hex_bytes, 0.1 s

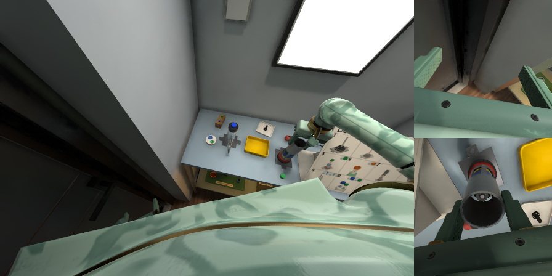R 402 529 306, -1 100 0, -92 -1 40, 51. L -276 648 62, -36 61 70, 89 1 45, 110. Base. Camera 672, 0 84 54, 100 0 0

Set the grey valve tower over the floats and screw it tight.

7FE7FB8028037FEA539F2800800800800800800000800800800
